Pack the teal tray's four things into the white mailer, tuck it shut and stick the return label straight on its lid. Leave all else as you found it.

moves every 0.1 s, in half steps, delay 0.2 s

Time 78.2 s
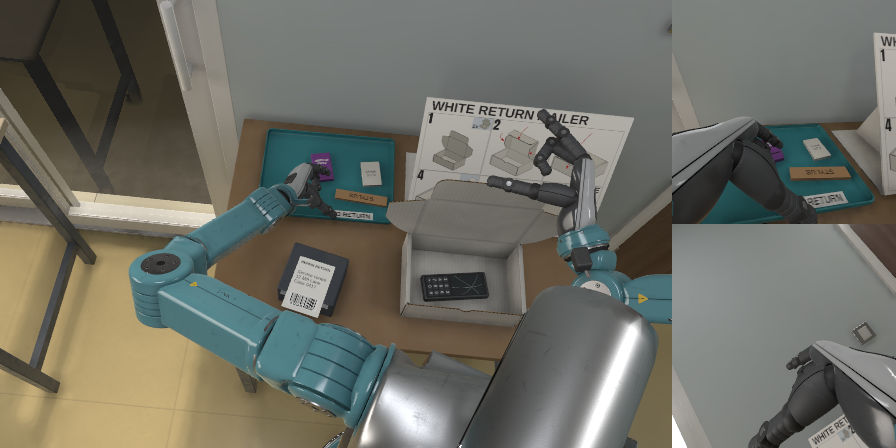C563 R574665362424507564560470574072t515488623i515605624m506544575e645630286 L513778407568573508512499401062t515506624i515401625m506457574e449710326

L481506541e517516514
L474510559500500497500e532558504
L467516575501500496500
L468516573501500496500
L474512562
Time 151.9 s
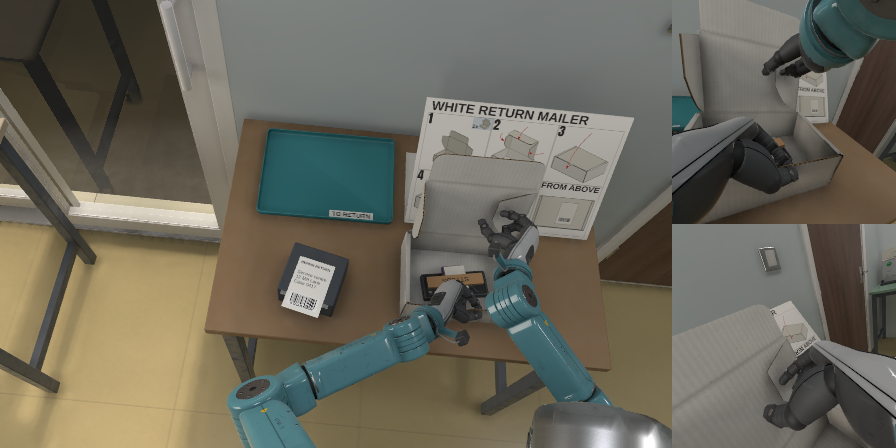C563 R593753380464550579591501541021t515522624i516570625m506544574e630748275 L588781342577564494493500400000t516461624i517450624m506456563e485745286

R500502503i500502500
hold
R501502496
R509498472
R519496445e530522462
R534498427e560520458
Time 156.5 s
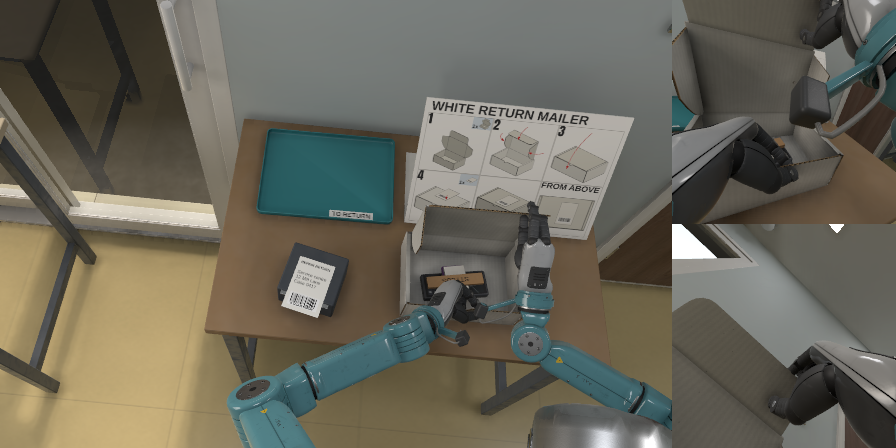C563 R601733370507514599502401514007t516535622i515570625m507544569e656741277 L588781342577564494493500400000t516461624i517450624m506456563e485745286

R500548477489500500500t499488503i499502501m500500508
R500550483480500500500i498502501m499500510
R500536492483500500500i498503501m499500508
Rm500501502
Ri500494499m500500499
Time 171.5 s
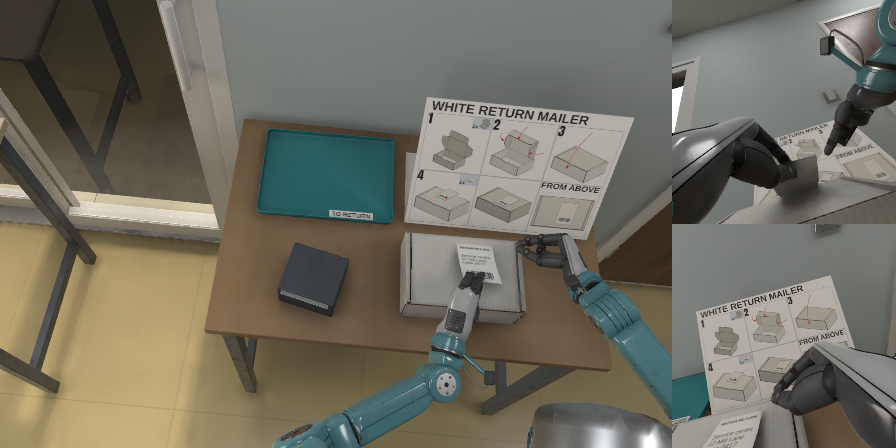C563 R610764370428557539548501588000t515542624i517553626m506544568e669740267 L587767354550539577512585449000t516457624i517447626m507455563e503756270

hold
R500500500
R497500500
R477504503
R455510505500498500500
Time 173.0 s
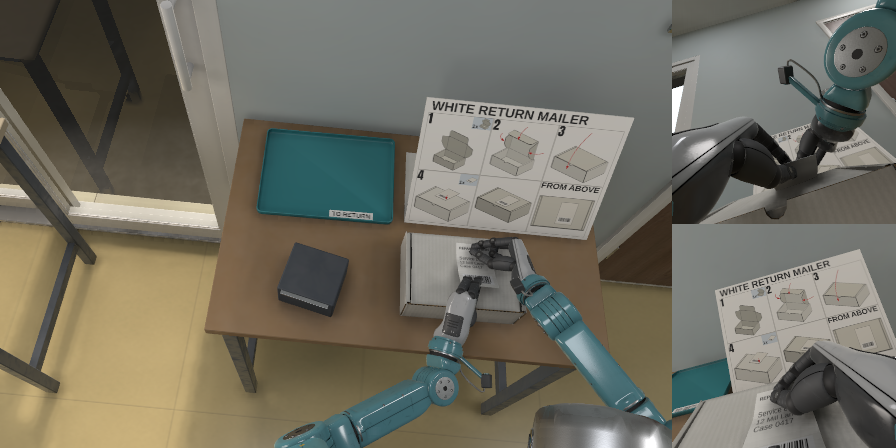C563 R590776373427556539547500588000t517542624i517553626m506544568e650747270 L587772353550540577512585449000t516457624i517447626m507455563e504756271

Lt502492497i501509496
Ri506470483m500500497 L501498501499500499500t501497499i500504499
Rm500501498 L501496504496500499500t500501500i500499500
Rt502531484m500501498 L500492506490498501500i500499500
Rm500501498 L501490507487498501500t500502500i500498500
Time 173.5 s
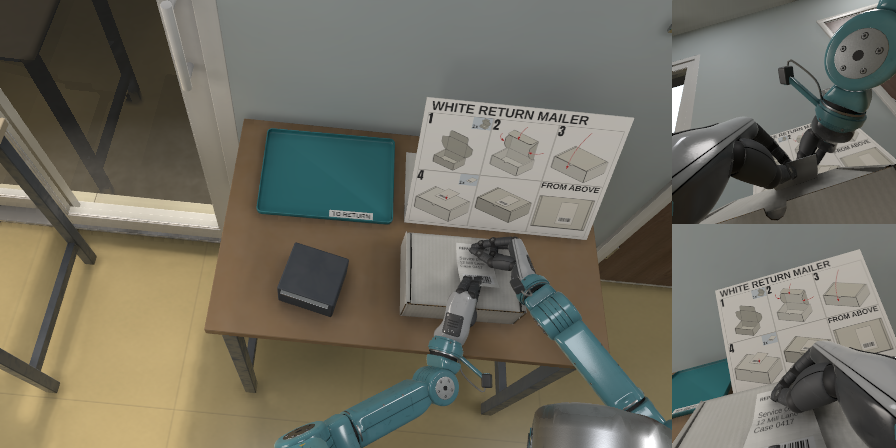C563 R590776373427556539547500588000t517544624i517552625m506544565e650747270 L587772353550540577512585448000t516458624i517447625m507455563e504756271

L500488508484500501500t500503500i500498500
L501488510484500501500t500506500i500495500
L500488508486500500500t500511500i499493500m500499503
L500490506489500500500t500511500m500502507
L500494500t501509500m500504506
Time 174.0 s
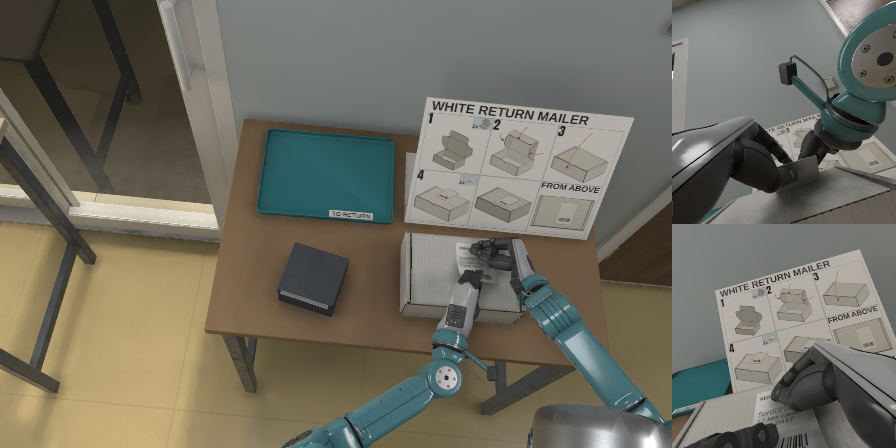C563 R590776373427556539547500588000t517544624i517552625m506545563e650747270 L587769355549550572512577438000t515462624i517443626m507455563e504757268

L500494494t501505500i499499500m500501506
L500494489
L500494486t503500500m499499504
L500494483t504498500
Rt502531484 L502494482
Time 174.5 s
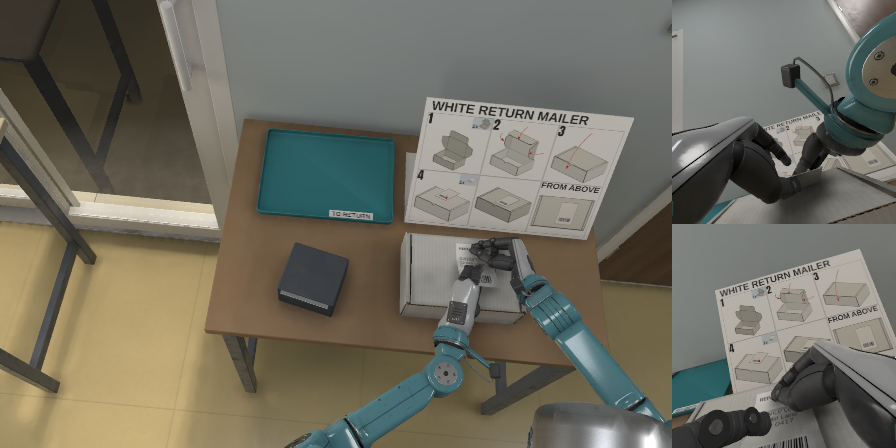C563 R590776373427556539547500588000t517544624i517552625m506545563e650747270 L587768355549552570512575435011t513474624i516438626m507456571e504757267

L500494483t505497499m500500501
L500494483t505496499
L502494482
L500494480t503497500
L499492479
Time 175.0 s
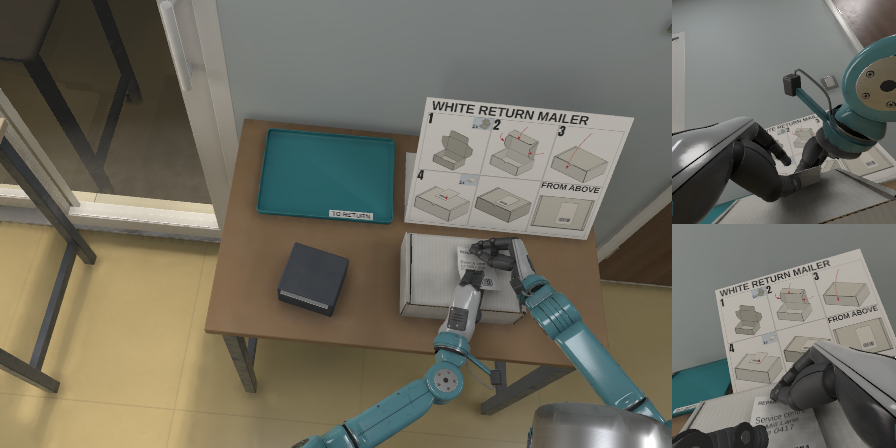C563 R590776373427556539547500588000t518545624i517552625m506545563e650747270 L586766351549552570512575435008t516470624i515438626m506457574e503758265

L497492477t501498500
L499496484t500499500
L500500494t499499500
Lt499500500
Lt498500500
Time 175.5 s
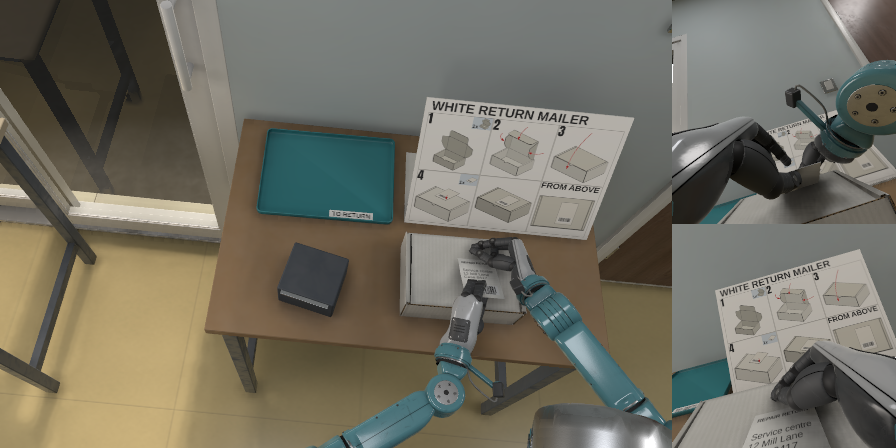C563 R590776373427556539547500588000t517545624i517552625m506545563e650747270 L586765346549552570512575435005t518468624i515438626m506456574e502758261

Lt498501500
hold
hold
L501502504t499501501
hold
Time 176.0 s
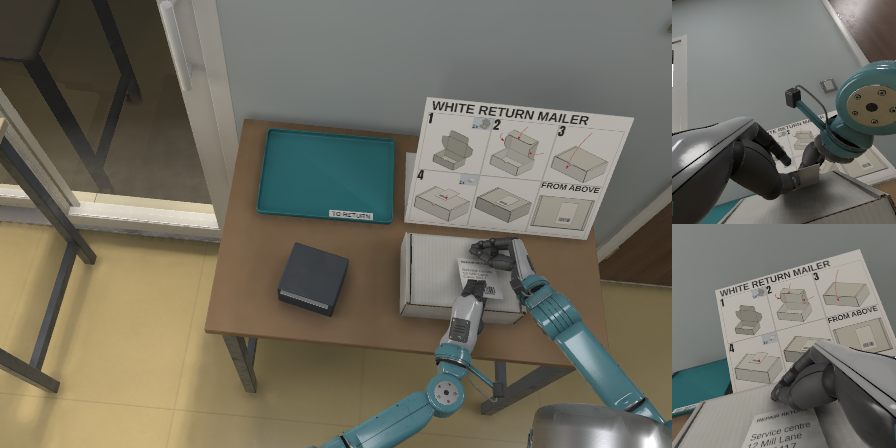C563 R590776373427556539547500588000t517545624i517552625m506545563e650747270 L586765346549552570512575435006t516468624i515438626m506456574e502758261

hold
hold
L482494487
R501512499 L461486477t500501500i500498500
R501496493 L434476478t500508499i500493500
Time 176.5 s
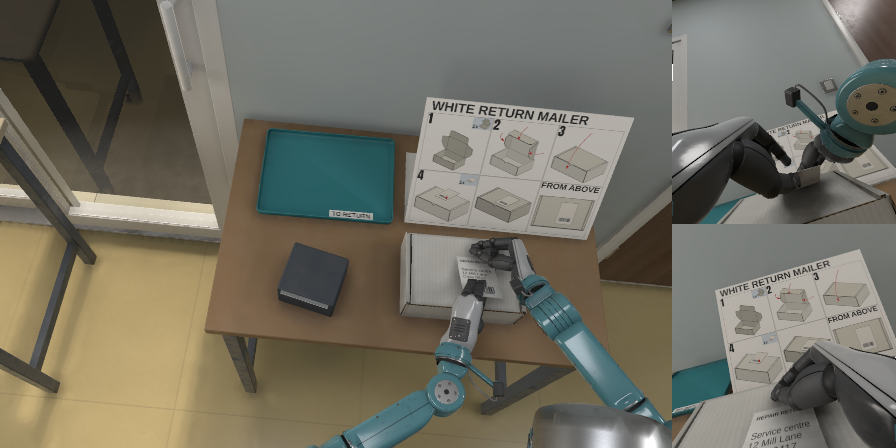C563 R590776373427556539547500588000t517544624i517552625m506545563e650747270 L586764346549552570512575435007t515469625i515438626m506456574e502758261

R502482484 L412466485t500509499
R499482465499502499500 L401460488t500509499
R496496450 L400460489
R496516462 L415466491500500500500
R499528484 L435474494
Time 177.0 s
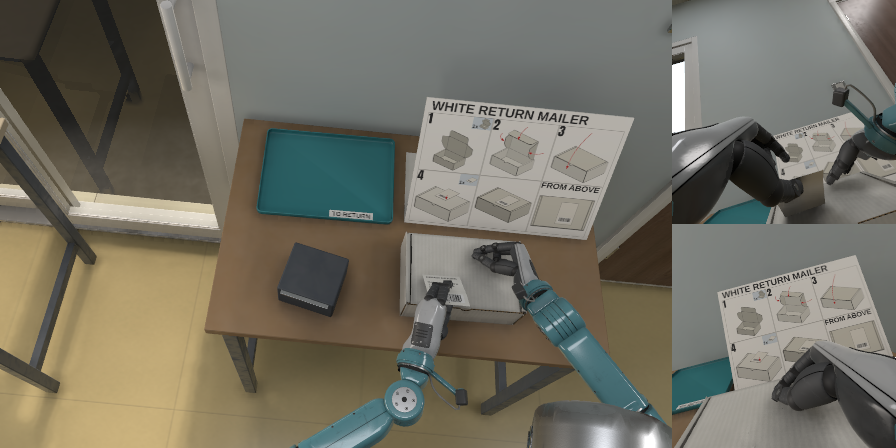C563 R590774368428558539548501588000t516545624i517553626m506545563e652749267 L565756341549553570512575435019t515478624i516431626m506456574e484755255

R500524497 L465486498t500499500
R501510499 L489496500
R501496496e510496501 Lt500498500
R500482489e514496500 Lt500498501
R497474469 Lt500498501
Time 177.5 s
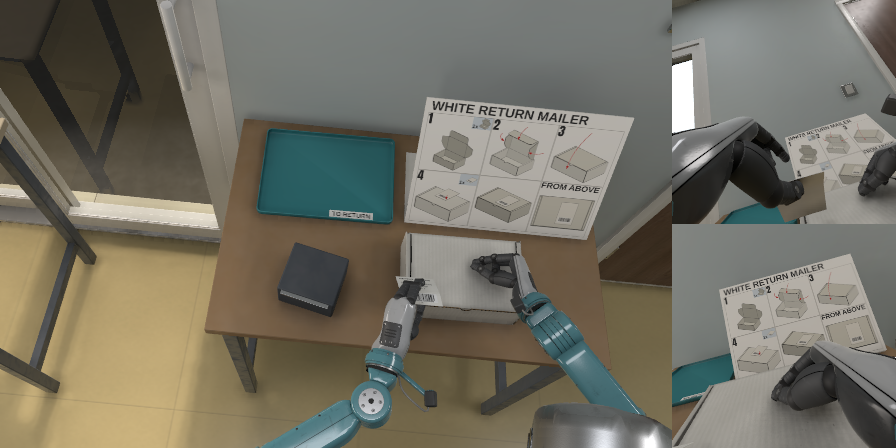C563 R589776364428557539548500588000t516545624i517553626m506545563e651751262 L553752339549553569512575435020t515479624i516431626m506456574e470748253

R496480453 Lt501498501
R497498458 Lt501498500
R499518473
R497530489
R499530499 Lt500499500
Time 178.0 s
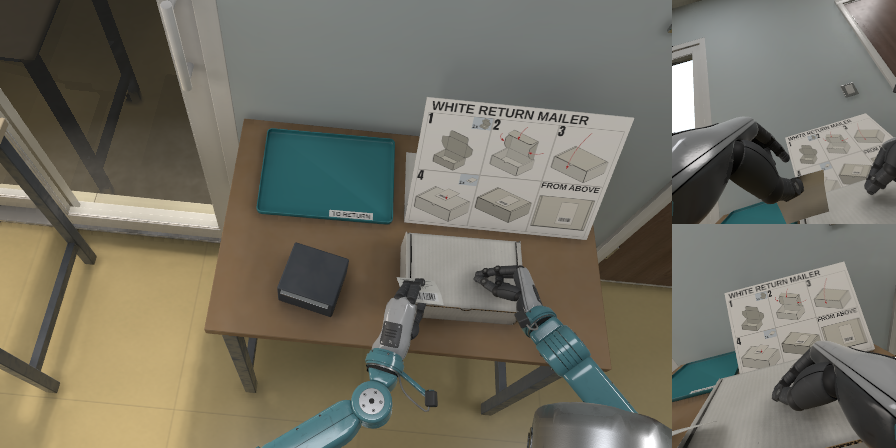C563 R589773356428558539548501588000t516545624i517553626m506545563e654752257 L553752339549553570512575435017t515476625i516431626m506456574e470748253

R500520500t503526486i506472485m500500499
R501510499m500501498
R501492499t503530484i507468482m500500499
R506472497t503529485i507469483
R523454492t502518491i504479489m500499503e537486503 Lt499501499
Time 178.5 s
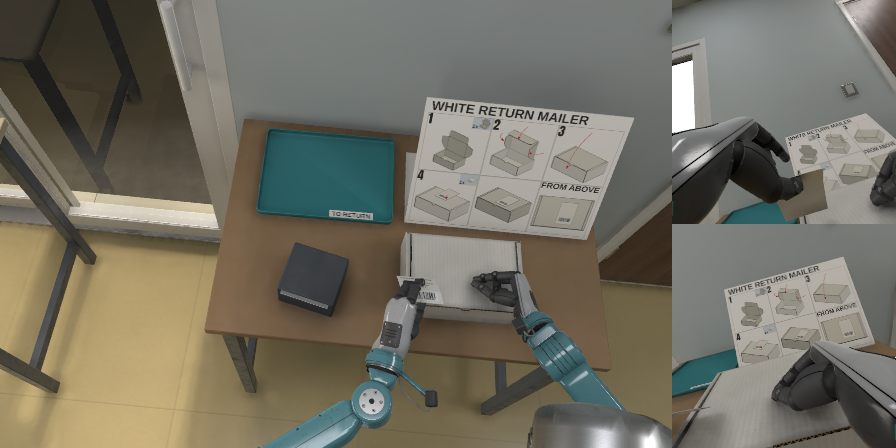C563 R589776355428557539548500588000t516545624i516553626m506546562e653753255 L553752339549553570512575435016t516475625i516431626m506456574e470748253

R544456482t500496499i501499498m500498508e555478493
R564460474t500484501i499514500 L500500500
R578462468t499481501i498516500m500499509
R584464465t499484501m500500505
R582464467m500500503
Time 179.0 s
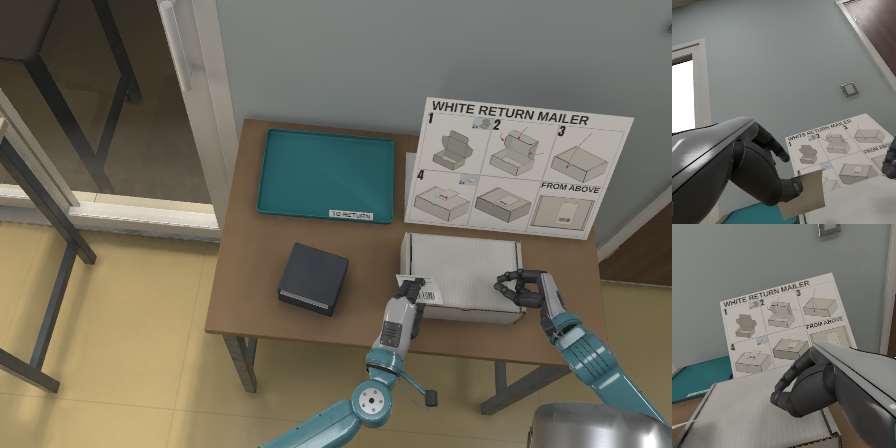C563 R597767351428558539548500588000t516540623i517555625m506543568e664749253 L554752340549553570512575435017t515476624i516431626m506456574e470748253

R569470474m500500502 Lt500500501
R552478479e552456476
R528488489
hold
hold
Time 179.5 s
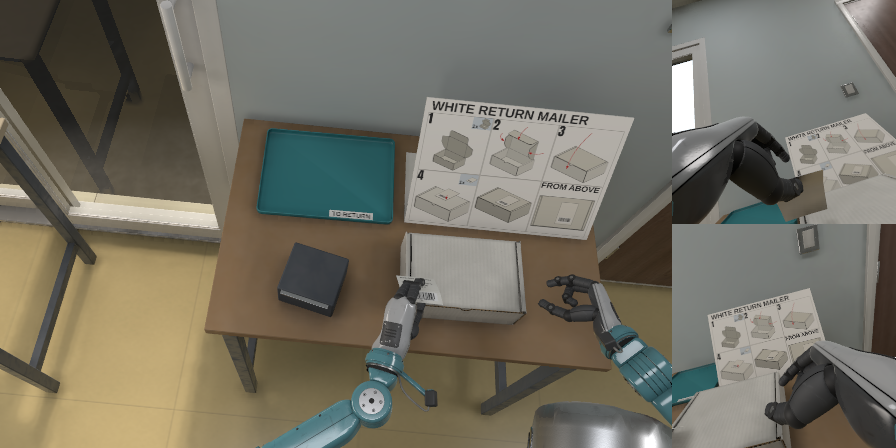C563 R618758343428558539548500588017t515525624i515569625m506543574e682738244 L553752340549553570512575435017t515476625i516431626m506456574e470748253

hold
hold
hold
L499500499
hold
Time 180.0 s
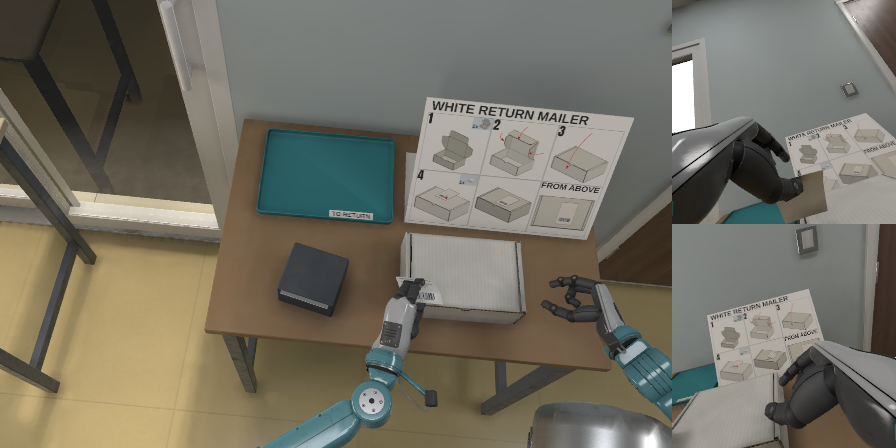C563 R618758343428558539548501588017t515524624i515569625m506543574e683736243 L553752339549553570512575435017t515476625i516431626m506456574e470748253

hold
hold
hold
Lt501500499
Rt500506500i500496500 L511500506
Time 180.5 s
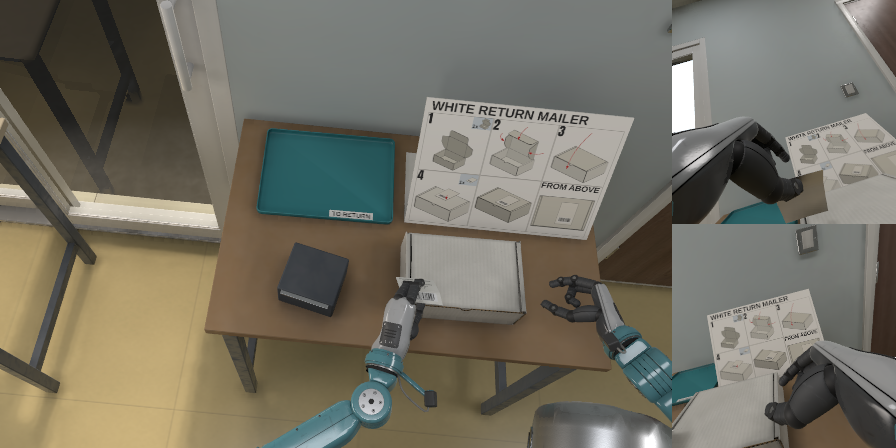C563 R618758343428558539548501588017t515524624i515569625m506543574e683736243 L553752339549553570512575435017t515476625i516431626m506456574e470748253

L531498517
Ri500496500 L548498529
Rt500504500i500496500 L556500534
Rt500504500i500496500 L559500537
Rt500504500i500495500 L559500537499500499500
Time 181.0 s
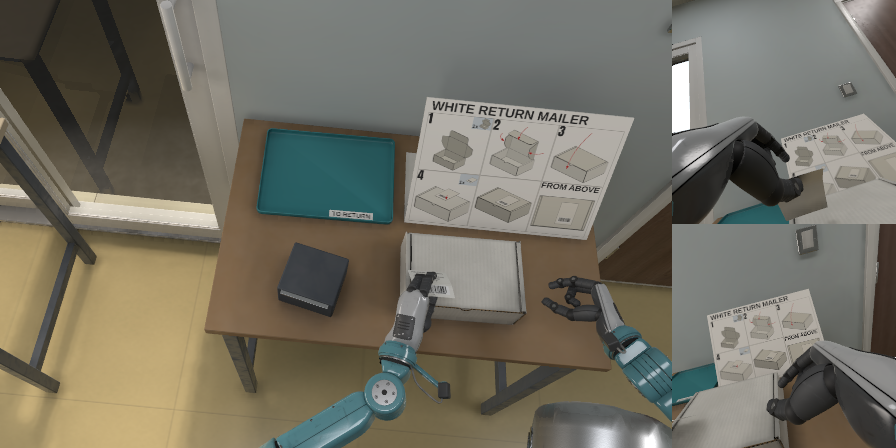C563 R618758343428558539548501588010t515530624i515565625m506543574e683736243 L561752344549553570512575435017t516476624i516431626m506456574e476751257

Rt500504500i500495500 L559500534t500500501
Rt500504500i501495500 L559500534
Rt500504500i501495500 L559500534501500499500t499500501
Rt500504500i501495500 L559502534
R496504510t500504500i500495500 L551510526499500499500
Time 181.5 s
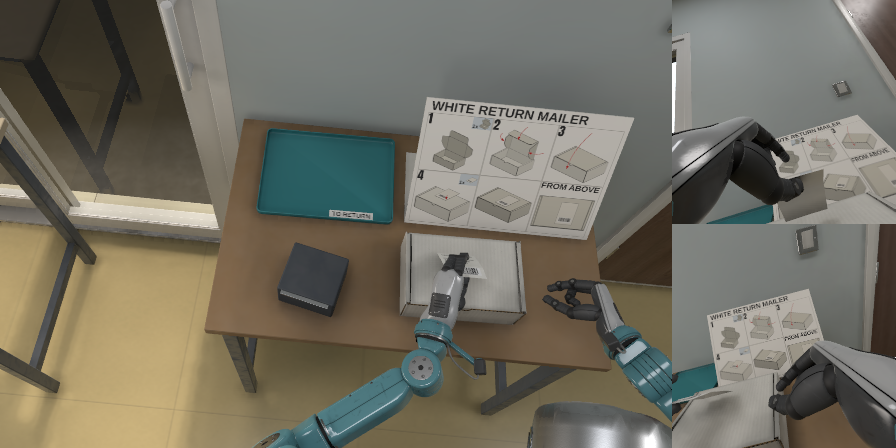C563 R618758343428558539548501588001t515535624i516559625m506543574e683737243 L575752353549552569513575435017t516476624i516431626m506456574e492755267

R487510530t499505500i500495500 L534522512499500499500
R478518552t500502500 L518532499
R471526571t501509497i502491497m500500499 L506536489
R468528579t502520492i504480491m500500497 L500536486
R465530582t503525489i505476488 L497532489t500500499
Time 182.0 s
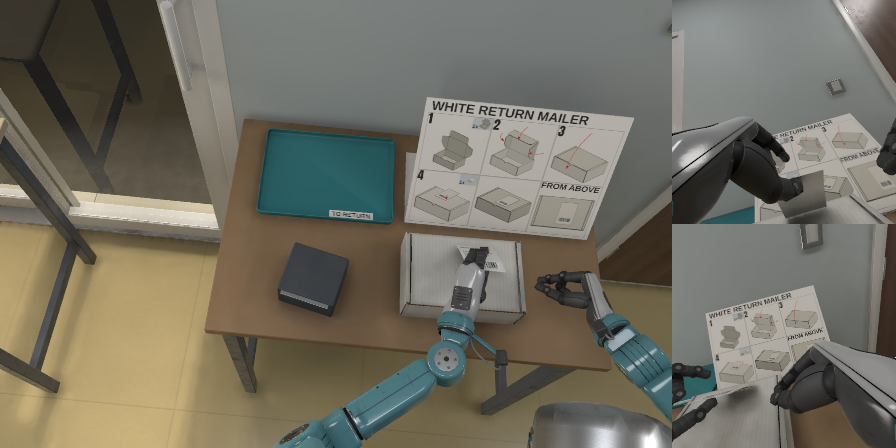C563 R615761351428558539548501588000t515540625i516553626m506543574e679739249 L587757357550552570514575435017t515476625i516431626m506456574e504756270

R468528573t502516494i503484494m500500497 L499530490
R474520559t501507498i501493498m500500497 L500528492
R484514538t501502499i501497499m500500497 L500526492
R493506518i501498499m500500497 L499524493
Rt501502498 L500522494
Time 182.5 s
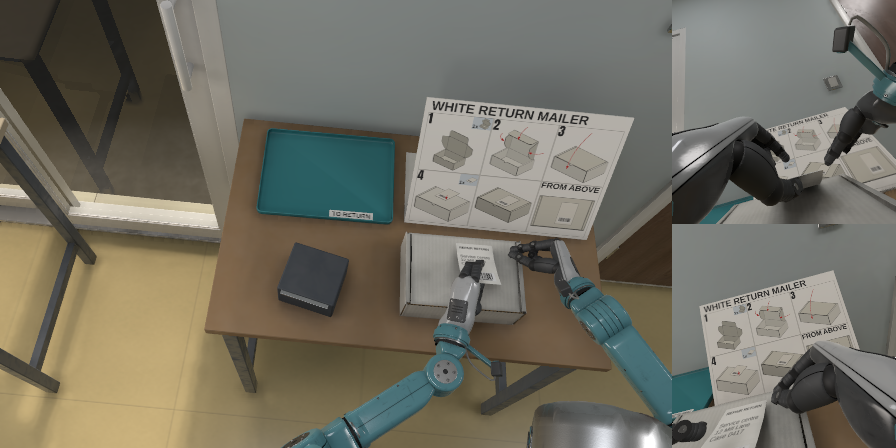C563 R607768370428558538547501588000t514541624i517551626m506543570e666743265 L586765355550552570514575435017t515476624i516431626m506456574e504757267

Rt500502499i500502500m500500501 L500520497
Rt500503499m500500503 L500514497
Rt500505499i500501500 Lt501499501
L500502500
Rt500504499i500501500m500500501
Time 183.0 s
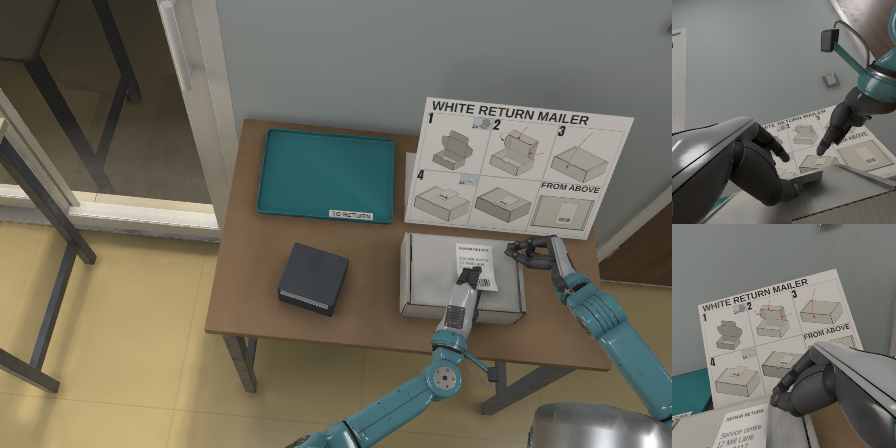C563 R606768371428558539548501588000t515538624i517550625m506543570e664743267 L586770353550552570514575435017t515476624i516431626m506456574e504757266

Rm500500501
Rt500503499i500502501m500500501
Rm500500501 Lt500501500
Rt500504498i500501500
Rt500505498i500498499m500500499
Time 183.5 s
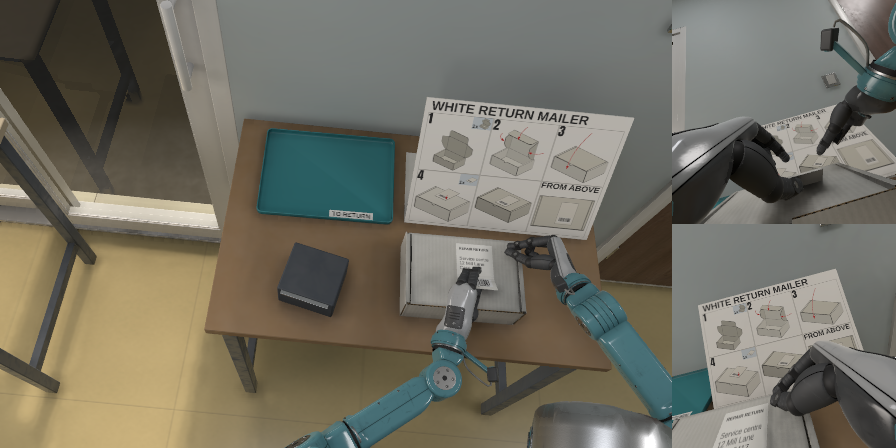C563 R606768371428558539548501588000t514539624i518551626m506543572e664743267 L586770353550552570514575435016t515475625i516431626m506456574e504757266

R486504503m500500498e496500507
R463510505m500500497
R443514508t501504499i500501500 Lt501501499
R433516509m500501500
R442520509m500500501
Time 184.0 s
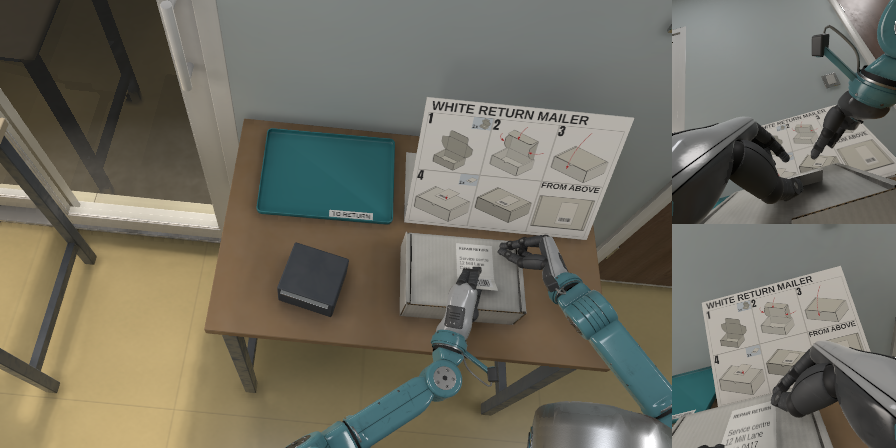C563 R601769372428558539548501588000t514539624i517550625m506543570e662744268 L586770353550552570514575435017t515475625i516431626m506456574e504758266

R460522505
R480526503t500503499
R493528501
R499522501
Rt499503498 Lt500500501
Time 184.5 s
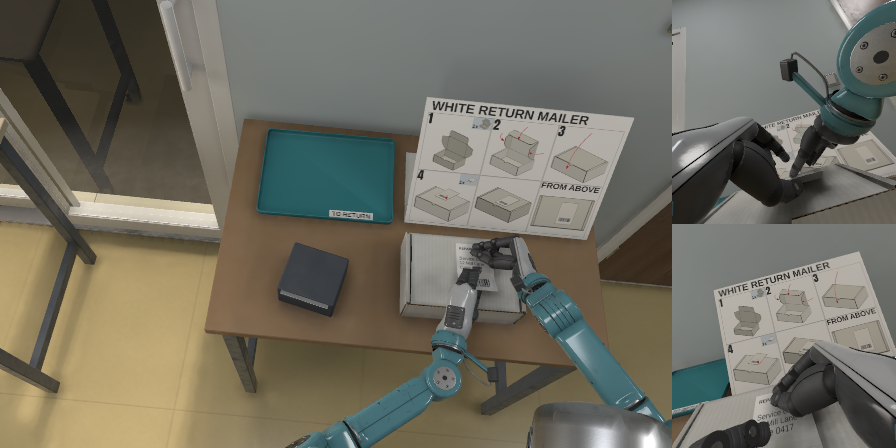C563 R590775373428558539548501588000t515539624i518550625m506543570e650748270 L586770353550552570514575435017t515476624i516431626m506456574e504758266

Rt499514494i502491495
Rt500527487i505478487m500500498
R500502497t501530484i506474483m500500497
R501488496i506475484m500500497
R502482482t502528485i507474485m500500497
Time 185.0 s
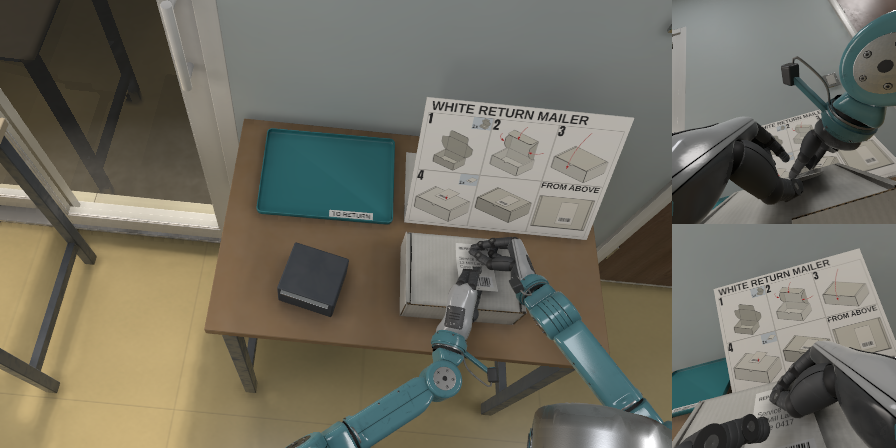C563 R590776373428557539547501588000t518541623i518550625m506543570e649748270 L586770353550552570514575435017t515476625i516431626m506456574e504758266

R499486462t504528486i507473485m500500497 Lt500499500
R497500458t502502499i502495498m500500506
R497510469t503513493i504483491m500500504e510508476
R499518484t504523487i506473484m500501501
R500524494t504525487m500500497
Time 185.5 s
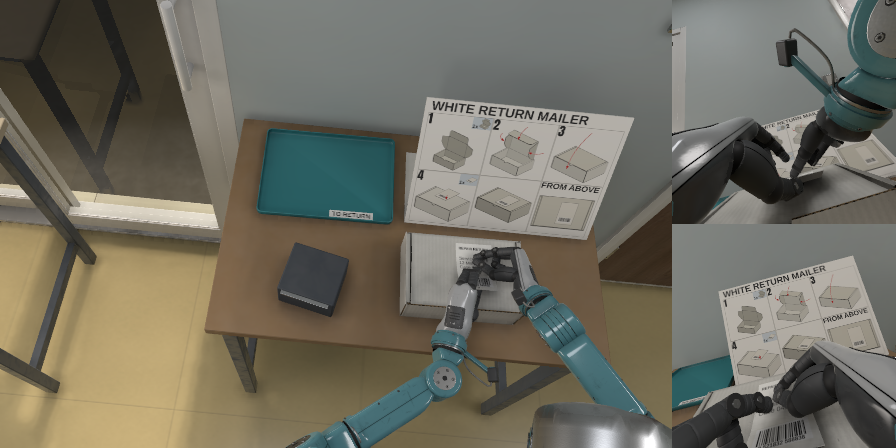C563 R589774366428558539548500588000t515543622i517552625m506543569e651750265 L586770353550552570514575435017t515475625i516431626m506456574e504758266

R500520497t504525488i506474485m500500497
Rt502517492i504481490m500500497
R500516500t500509496i503488495m500500497
Rt502520490i505477488m500500497 Lt501500499
Rt502524488i505473485m500500497
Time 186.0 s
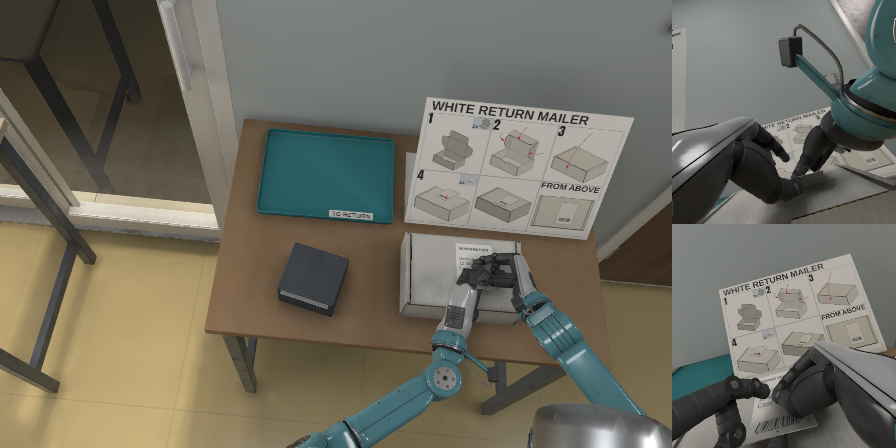C563 R589776365428557539548500588000t517543621i517551624m506544566e652751263 L586770353550552570514575435017t514476625i516431626m506456574e504758266

Rm500501498
Ri505473484
L499500499t501499500
Rm500501500 L500500497
Rt502524488 L499500496
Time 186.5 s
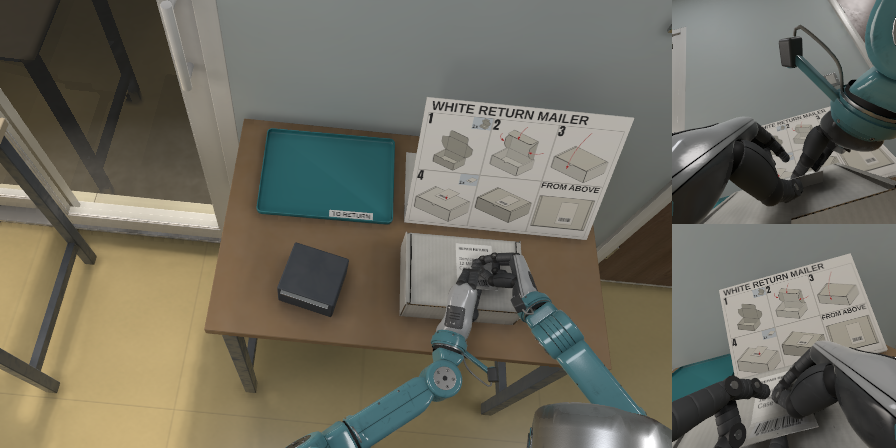C563 R589776365428557539548500588000t517543621i517551624m506545563e652751263 L586770353550552570514575435018t515476624i516431626m506456574e504758266

Rt502525488i505472484 L499500493
L500498492t502498500
L500498492
L500498492
L499496490
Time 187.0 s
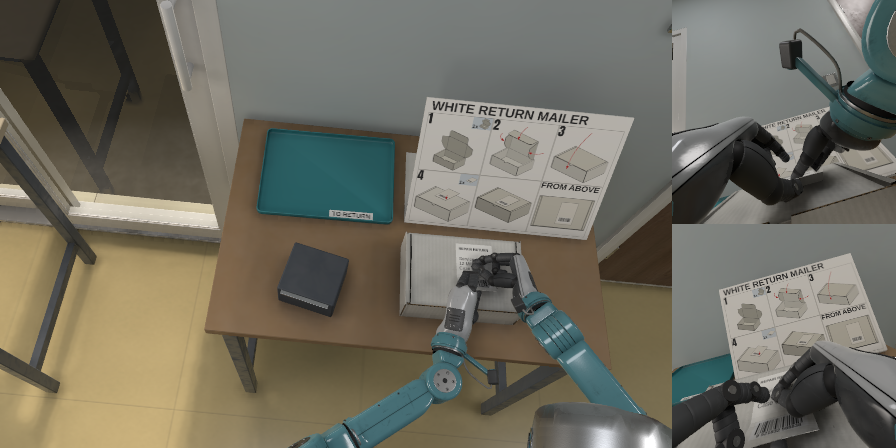C563 R589776365428557539548500588000t517544622i517552625m506545563e652751263 L586770352549552570514575435017t514476624i516431626m506456574e504758266

R500516500499500499500 L499496490
L500496489
Ri505471484 L499500493t500501500
L499502496t499501500
L499500496
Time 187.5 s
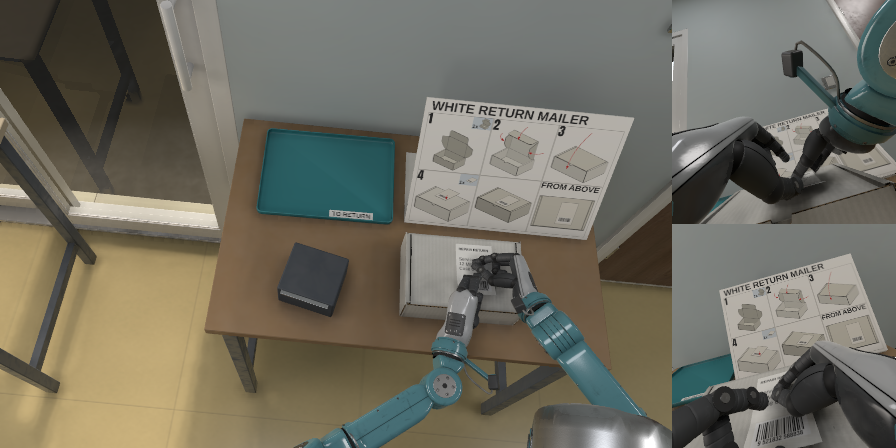C563 R589776365427556539547500588000t517544622i517552625m506545563e652751263 L586769350550552570514575435016t516475624i516431626m506456574e503758264

L500500494
L500500497
hold
hold
hold
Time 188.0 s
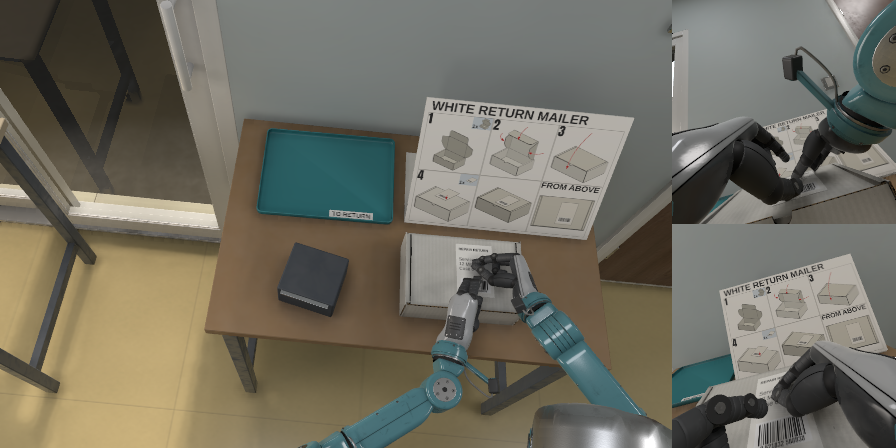C563 R589776365427556539547500588000t517544622i517552625m506545563e652751263 L586769348550552570514575435017t516475624i516431626m506456574e503758263

hold
hold
L500502503
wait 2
L499498499
L490490487
R500512500 L476480476e469498483
R499500499 L456472473e451494481
R499486493 L442466478
R499480473 L427462483
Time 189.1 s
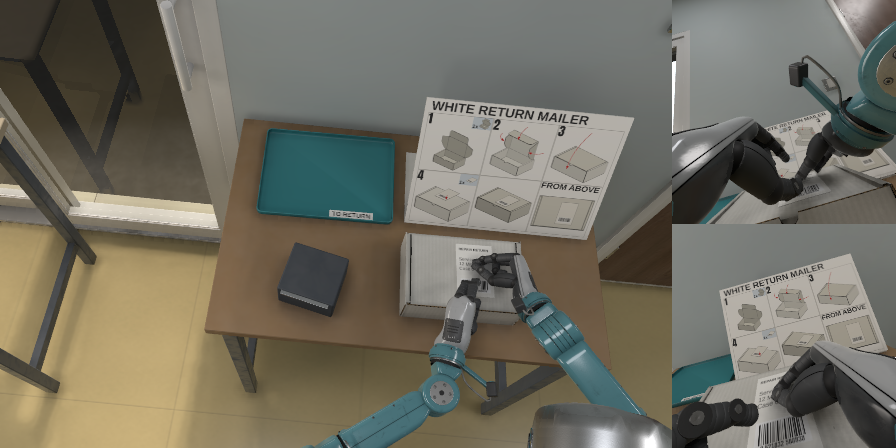C563 R589776365427556539547500588000t517544622i517552625m506545563e652751263 L584768346550552570514575435017t516475624i516431626m506456574e499758261

R497484455i506471483 L420460484
R496498453 L417460484
R496512465 L418460485
R499524482 L431466490
R500526494 L449476491
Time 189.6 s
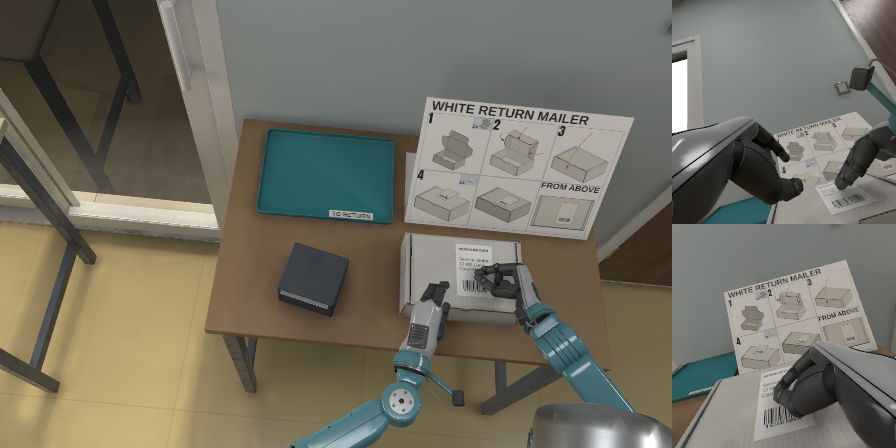C563 R589773358428558539548500588000t514544622i517552625m506545563e653752257 L566758341550552569514574435017t516475624i516431626m506456574e480753255

R500518500t504521490i505474486m500500499 L473488496
Rt502513494i504482491m500501497
Rt502514494
R497510500t503524488i506472484m500500499
R499492499m500499502
